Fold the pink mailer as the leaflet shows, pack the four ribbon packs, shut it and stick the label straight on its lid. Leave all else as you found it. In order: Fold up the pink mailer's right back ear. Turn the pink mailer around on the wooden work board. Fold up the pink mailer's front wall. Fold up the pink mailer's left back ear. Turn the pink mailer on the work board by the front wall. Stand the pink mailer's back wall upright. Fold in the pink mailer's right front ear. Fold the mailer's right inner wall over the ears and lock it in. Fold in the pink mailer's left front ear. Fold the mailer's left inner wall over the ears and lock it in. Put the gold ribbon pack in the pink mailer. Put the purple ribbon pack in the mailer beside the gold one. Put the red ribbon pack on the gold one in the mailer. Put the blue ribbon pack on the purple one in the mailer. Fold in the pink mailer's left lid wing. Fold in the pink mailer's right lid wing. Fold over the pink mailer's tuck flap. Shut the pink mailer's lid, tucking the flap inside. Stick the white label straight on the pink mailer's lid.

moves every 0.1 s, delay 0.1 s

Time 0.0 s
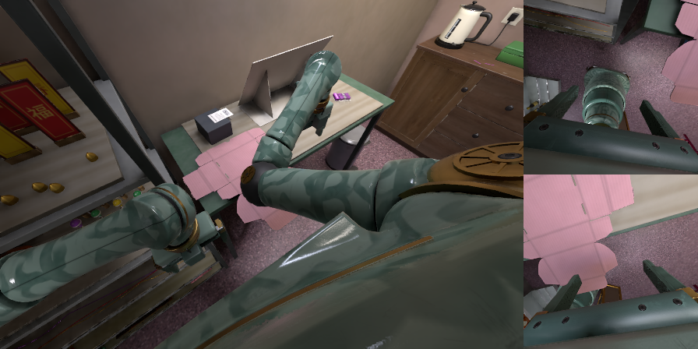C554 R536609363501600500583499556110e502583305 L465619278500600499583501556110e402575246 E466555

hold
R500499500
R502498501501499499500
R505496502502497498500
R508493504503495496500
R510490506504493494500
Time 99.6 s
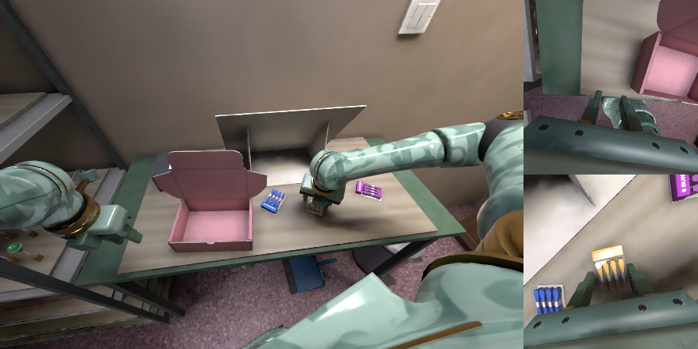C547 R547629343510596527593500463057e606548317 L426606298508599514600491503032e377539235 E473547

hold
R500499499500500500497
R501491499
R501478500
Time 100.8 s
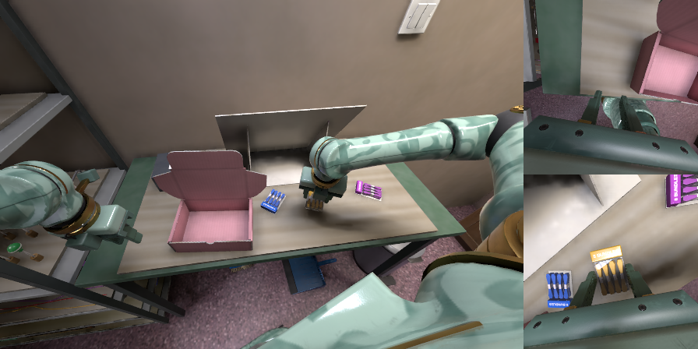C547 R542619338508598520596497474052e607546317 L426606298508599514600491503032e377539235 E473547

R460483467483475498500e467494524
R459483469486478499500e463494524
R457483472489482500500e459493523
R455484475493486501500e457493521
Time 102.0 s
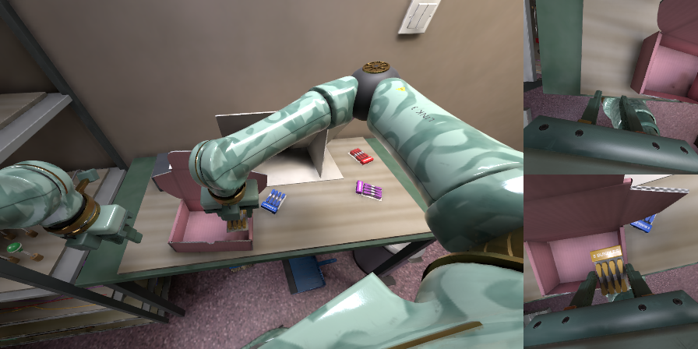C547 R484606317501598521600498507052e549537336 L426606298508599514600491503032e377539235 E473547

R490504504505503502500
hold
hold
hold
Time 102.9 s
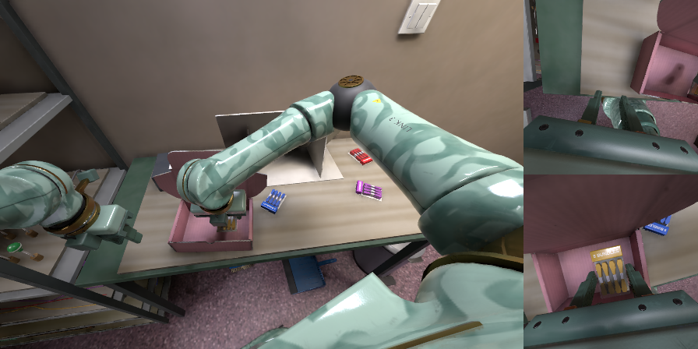C547 R479614321500596529600500502052e542543335 L426606298508599514600491503032e377539235 E473547

R500529500
R500521499
R500511499
hold
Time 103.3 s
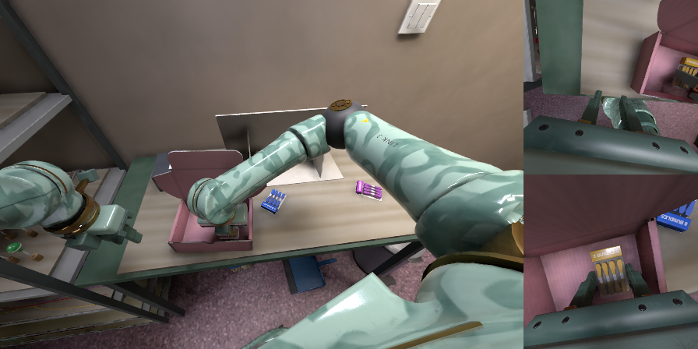C547 R479626321500596529600500502052e541552333 L426606298508599514600491503032e377539235 E473547

hold
hold
R501499500500500500514
hold
hold
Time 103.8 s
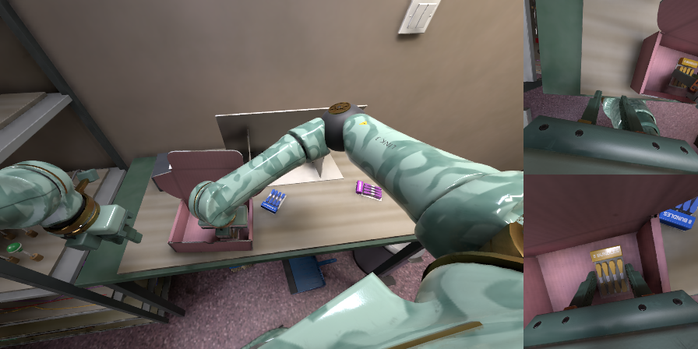C547 R479628321499596529600500502060e541553333 L426606298508599514600491503032e377539234 E473547

hold
R500485500
R500458500
R510445499497495498500
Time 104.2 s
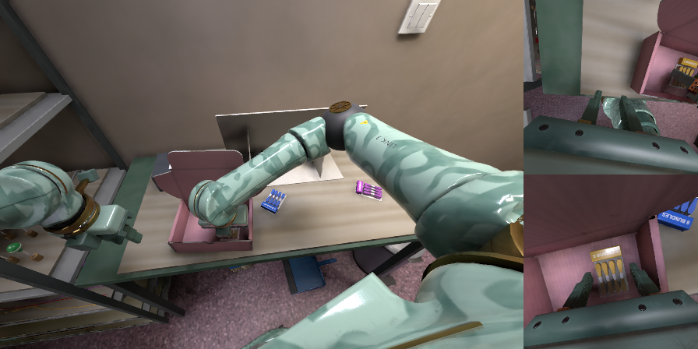C547 R479626321499596529600500502066e541551333 L426606298508599514600491503032e377539234 E473547

R528451496491486494500
R545465497487480492500
R555478500486478492500e559493500
R559487504486478493500e565501495
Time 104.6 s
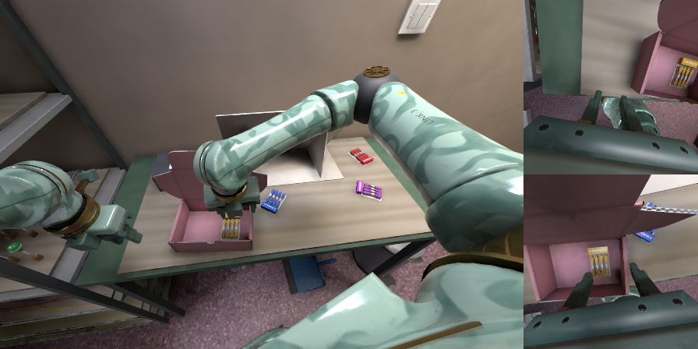C547 R486607320500598521599496515066e554538336 L426606298509599514600491503032e377539235 E473547

R560493507487479494500e565503489
R560496509488480495500e563505483
R560498511489481497500e562506477
R560501513491482499500e559504472
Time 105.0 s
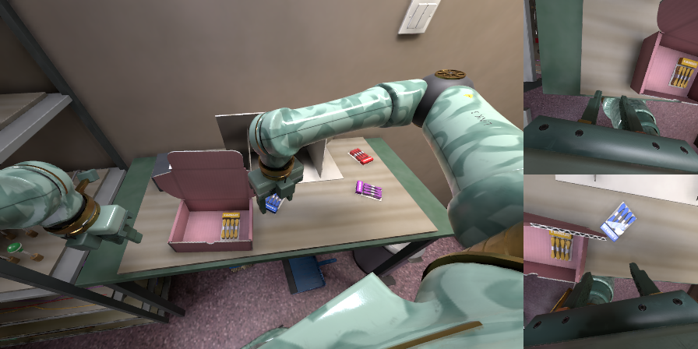C547 R514602323506600501587494549066e581539332 L426606298509599514600491503032e377539234 E473547

R559502515493483501500
R558503517495485502500
R557504518497486503500
R556506519499487505500
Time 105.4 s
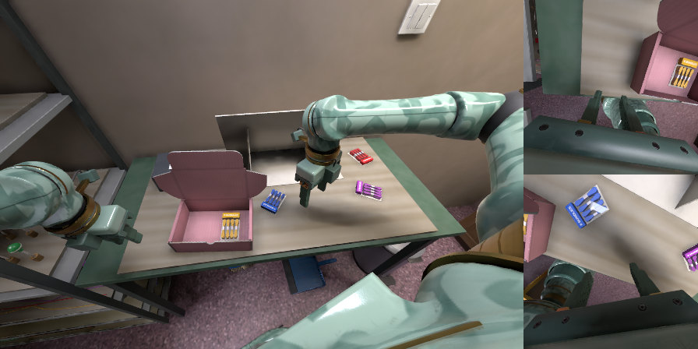C547 R539603329505600492572502569066e606541318 L426606298509599514600491503032e377539234 E473547

R555507520501488507500
R554507521503489508500
R553508522506490508500
R553509523508491509500
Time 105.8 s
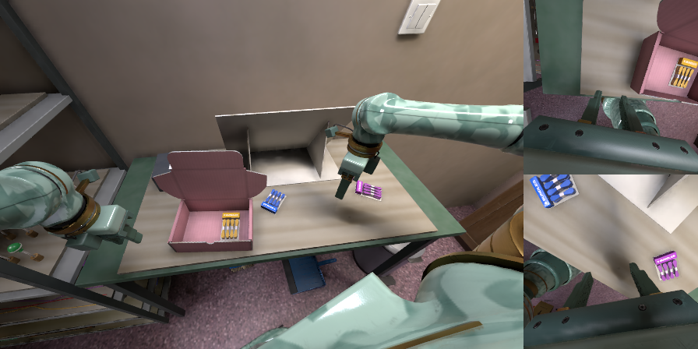C547 R560605337498600492560507580066e622539300 L426606298509599514600491503032e377539235 E473547

R552509524510491510500e518498464
R550511525511492510500
R547513526512492510500
R537512520511494508500
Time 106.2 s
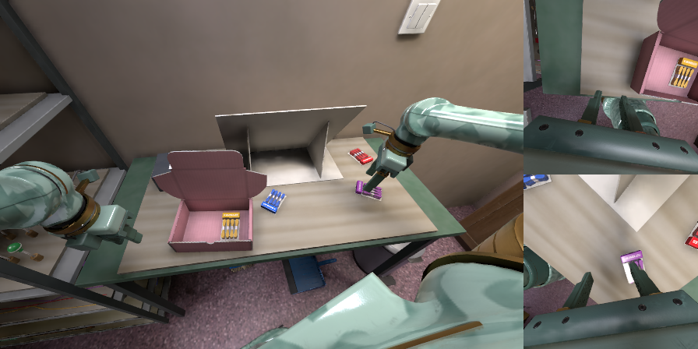C547 R585610348482598505546504588066e629537286 L426606298508599514600491503032e377539235 E473547

R519506511
R505501503502499501500
hold
hold
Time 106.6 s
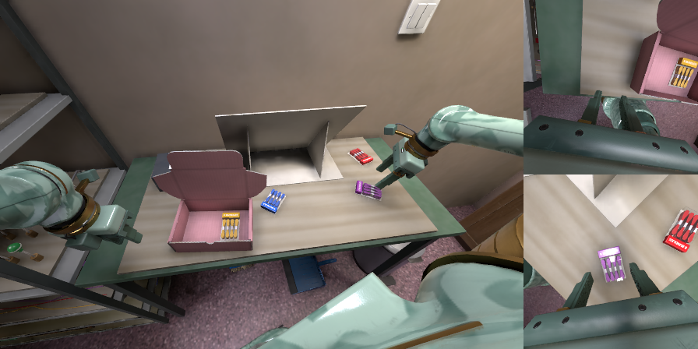C547 R596613353475596513541499591066e631538282 L426606298508599514600491503032e377539235 E473547

hold
R500514499500500500497
R501527499
R501529500
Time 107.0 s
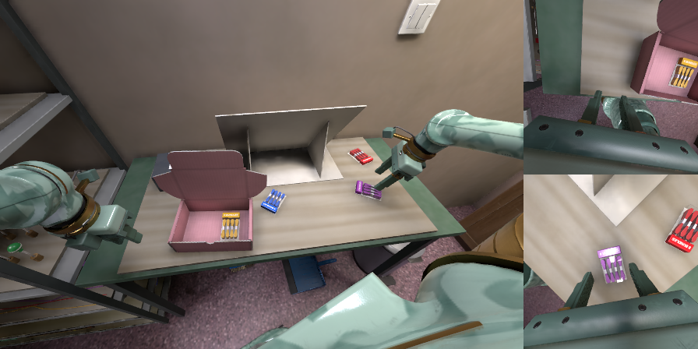C547 R596617353475596513541499591063e631538283 L426606298508599514600491503032e377539235 E473547

R500524500
R498520500
R498517500
R499510500
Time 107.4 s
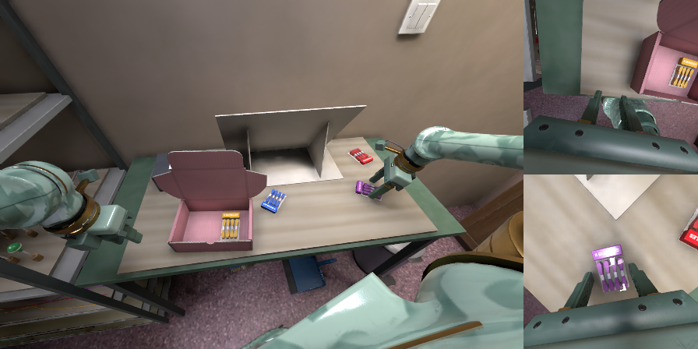C547 R595627353475596513541499591063e629539287 L426606298508599514600491503032e377539235 E473547

hold
hold
hold
R500500500500500500497
R500500500500500500496
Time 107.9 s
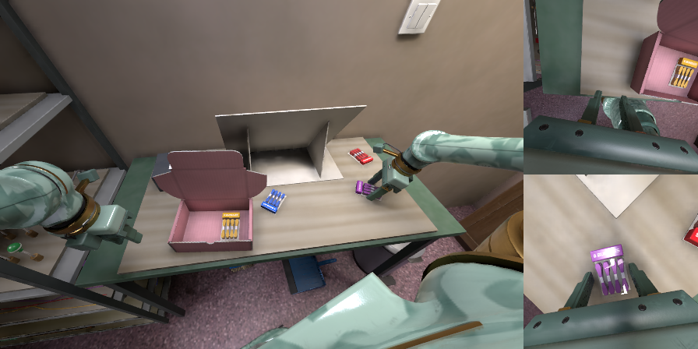C547 R595629354475596513541499591063e628539288 L426606298508599514600491503032e377539235 E473547

hold
R500499499500500500497
hold
R500499500500500500497
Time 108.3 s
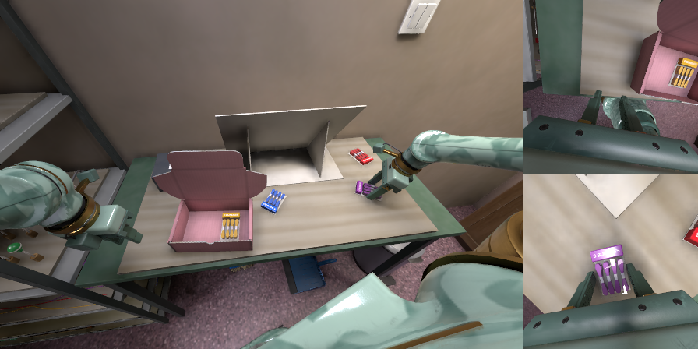C547 R595629354475596513541499591056e628539288 L426606298508599514600491503032e377539235 E473547

hold
R500500500500500500497
hold
hold
R500492499500500500496
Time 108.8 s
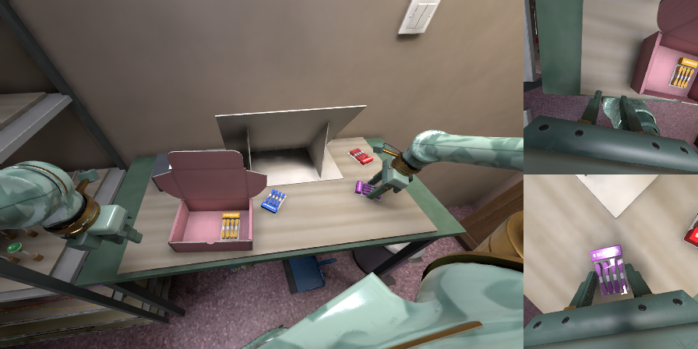C547 R595629354475596513541499591052e628539289 L426606298508599514600491503032e377539235 E473547

R500478499500500500509e506501488
R500475500e504500488
R500486500
hold
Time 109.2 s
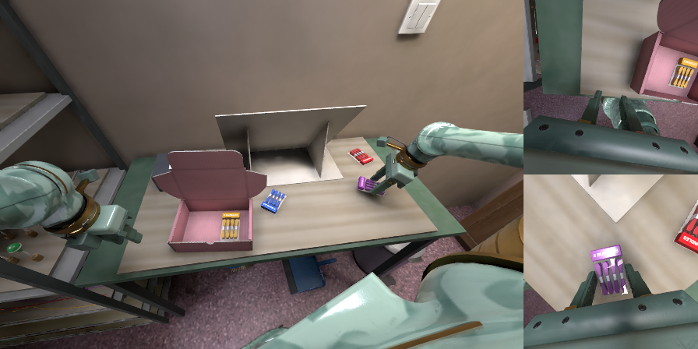C547 R595622354475596513541498591051e630539285 L426606298508599514600491503032e377539235 E473547

hold
hold
hold
hold
hold
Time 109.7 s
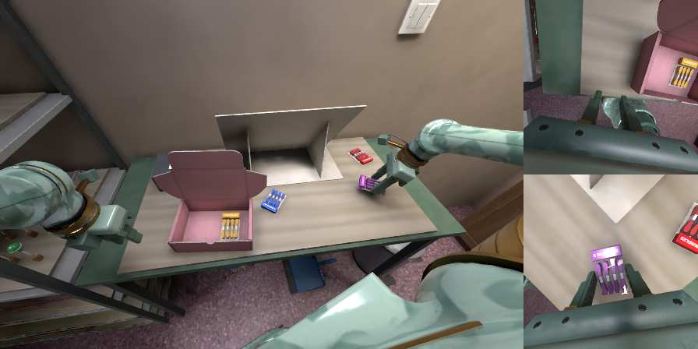C547 R595622354475596513541499591051e630539285 L426606298508599514600491503032e377539235 E473547

R480494487495500497500
R461488474489502494500
R452485470487503492500
R451487471488503492500
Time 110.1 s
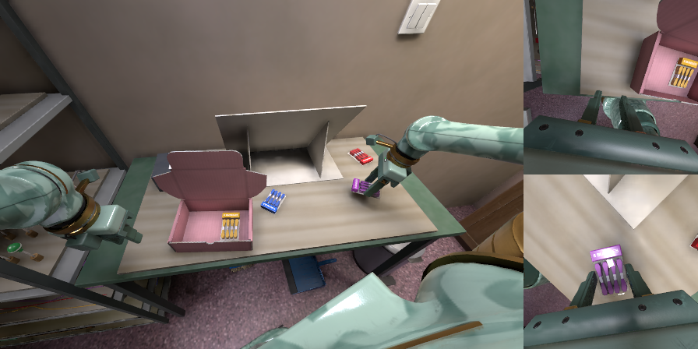C547 R585618347480598503543505590051e629538287 L426606298508599514600491503032e377539235 E473547

R451488472489503492500
R450489472490504492500
R449489473492505492500
R449489475493505493500
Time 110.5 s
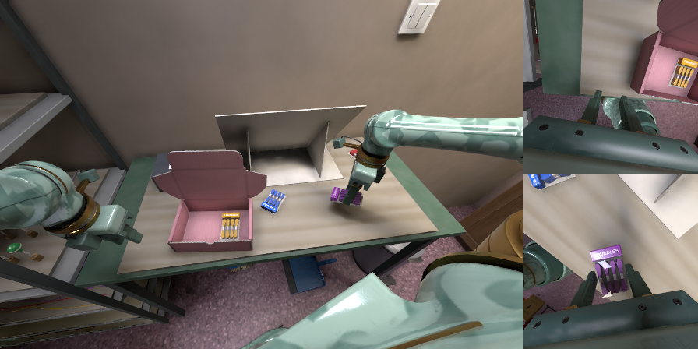C547 R563614336492599490549513586051e624539298 L426606298508599514600491503032e377539235 E473547

R449489477495506494500e469504539
R449490478496508494500e463502540
R449490479498509494500e459500539
R448491480500510495500e454499537
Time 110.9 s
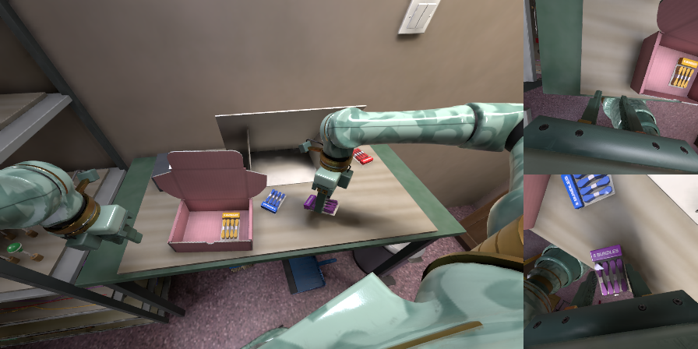C547 R541609326500599483559513579051e611541314 L426606298508599514600491503032e377539235 E473547

R447491482502512496500
R446491483504513497500
R446492485506514498500
R445493487507516499500
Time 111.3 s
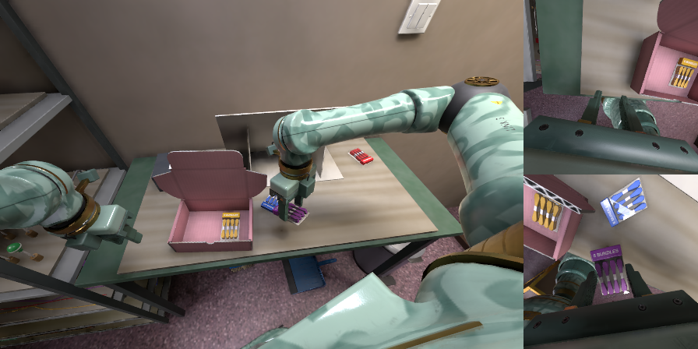C547 R518606319504599487573506568051e589540329 L426606298508599514600491503032e377539234 E473547

R444494489508517501500
R444495490510518501500
R443495493511520502500
R442496496512521503500
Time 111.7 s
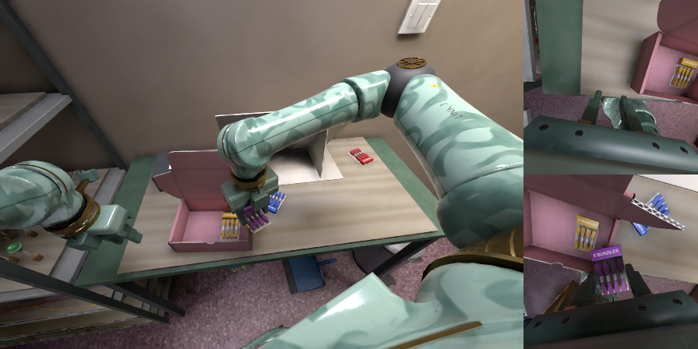C547 R494603314503600500588498548051e562535336 L426606298508599514600491503032e377539235 E473547

R441499500513521504500
R442502504514521505500
R447509509514522506500e447502485
R455515513513520506500
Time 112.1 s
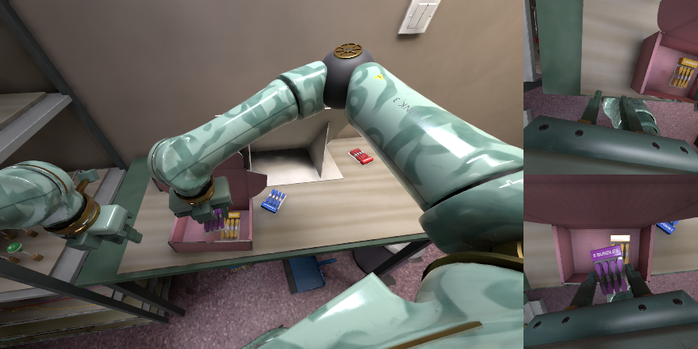C547 R469604315501598519598496518051e535530333 L426606298508599514600491503032e377539235 E473547

R472512510509513505500
R489505505504506503500
hold
R500500501
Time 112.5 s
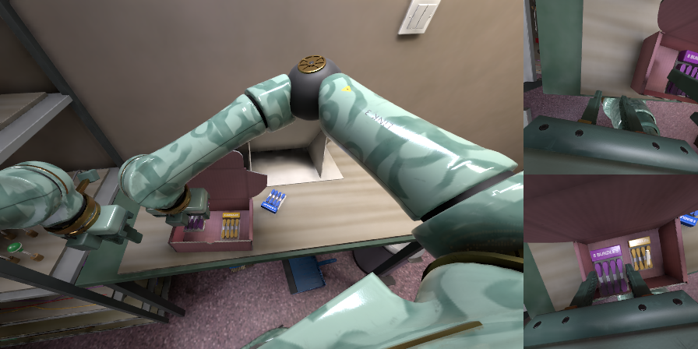C547 R459608318500596529600499502051e522532328 L426606298508599514600491503032e377539235 E473547

hold
hold
R501516505
R501532509
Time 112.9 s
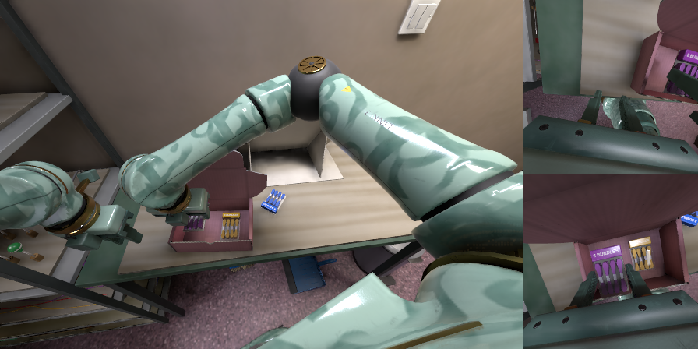C547 R459608318500596529600500502051e522532328 L426606298508599514600491503032e377539235 E473547

R500538507
R500534502
R500528499
R500520499
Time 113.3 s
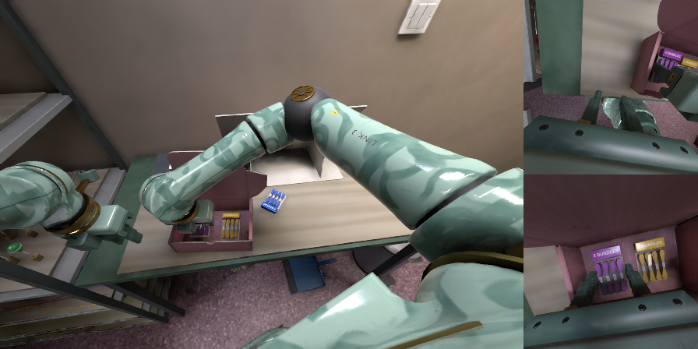C547 R459624321500596529600499502051e521543328 L426606298508599514600491503032e377539235 E473547

R500511499500500501500
R500503500
hold
hold
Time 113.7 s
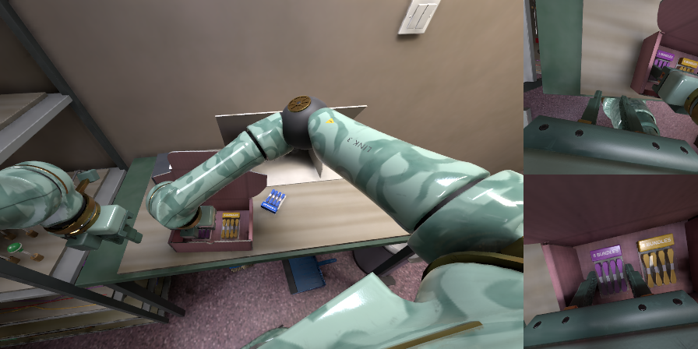C547 R459628321499596529600500502051e521547327 L426606298508599514600491503032e377539235 E473547

R500499500500500500514
hold
hold
hold
R501495499
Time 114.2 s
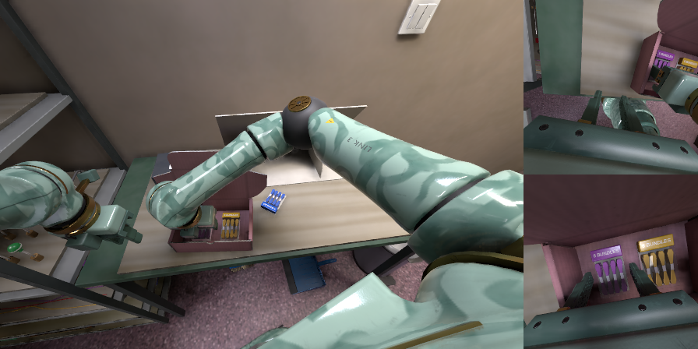C547 R459628321499596529600500502065e521547327 L426606298508599514600491503032e377539235 E473547

R501472500
R503447500500499500500
R512439500497497501500
R524445500493495502500
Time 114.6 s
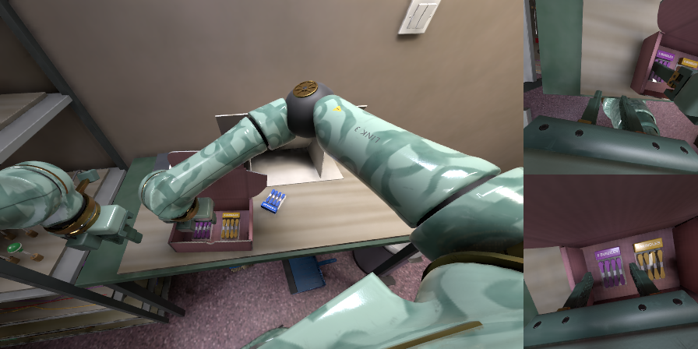C547 R459617321499596529600500502065e523539328 L426606298509599514600491503032e377539234 E473547

R536454502491493502500
R545462503491493502500
R551467504491493502500
R554471505492493502500e569495503
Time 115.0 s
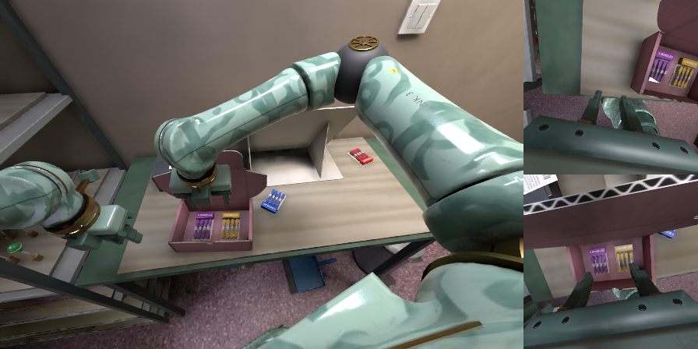C547 R473597321493598518599505511065e543527334 L426606298509599514600491503032e377539234 E473547

R555475507493494502500
R556479509493494502500
R557481511493494502500
R558483512494494502500
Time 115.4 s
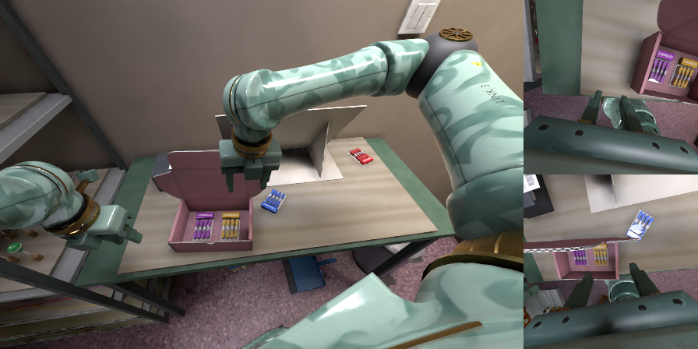C547 R496586324488599506597511520065e573526333 L426606298509599514600491503032e377539234 E473547

R557486514495494501500
R557489516496495501500
R557490518497495501500
R557492520498495501500
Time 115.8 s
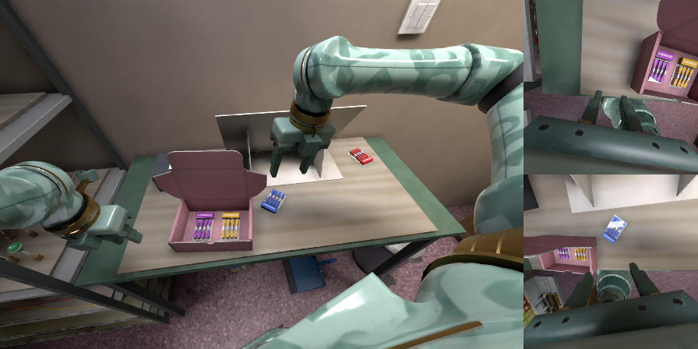C547 R517580329484599499595515526065e600529322 L426606298509599514600491503032e377539234 E473547

R557495522499496501500
R557497524500496501500
R556500527501497500500
R554503529502497500500
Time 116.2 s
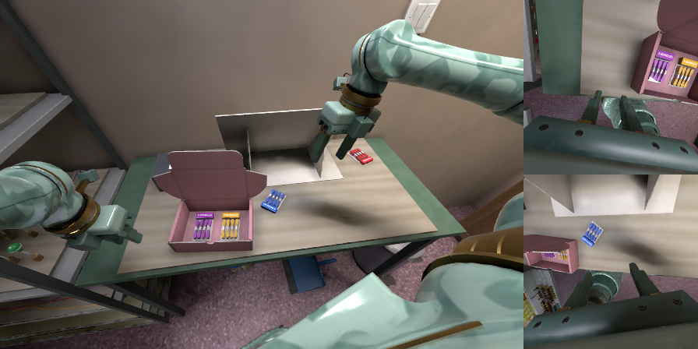C547 R544577339482598495592519533065e616534308 L426606298509599514600491503032e377539235 E473547

R553505531503497500500
R552508533504497499500
R550511536505498499500
R548514538506498499500
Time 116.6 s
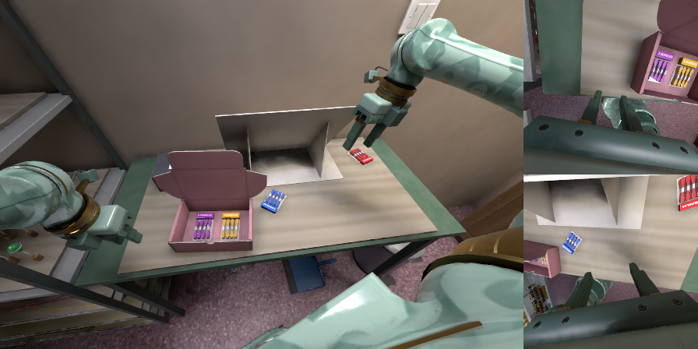C547 R567579352481598498591518538065e622537299 L426606298508599514600491503032e377539235 E473547

R546518541507499499500
R543522542508499498500
R538525543508499498500
R534529544509499498500
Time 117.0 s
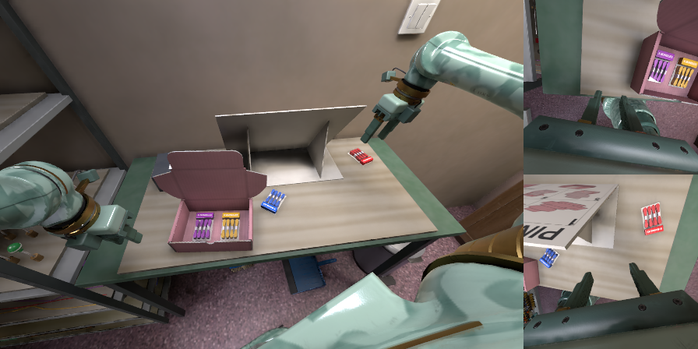C547 R584585367482598505590515541065e622537300 L426606298508599514600491503032e377539235 E473547

R530533545510499498500
R525538544510499497500e485502521
R518543538510500497500
R511543532509500497500
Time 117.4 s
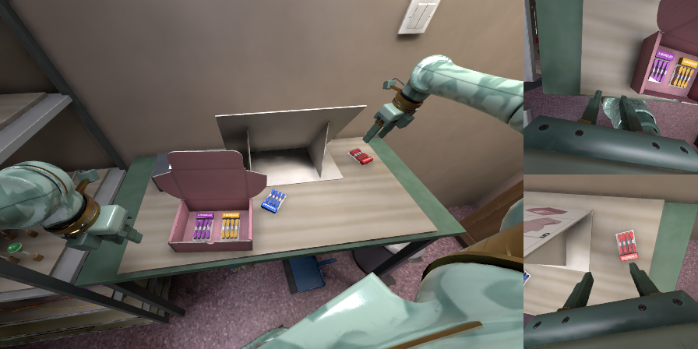C547 R599601387485597517589506544065e617538307 L426606298508599514600491503032e377539235 E473547

R506531518506500498500
R503513508504500499500
hold
hold
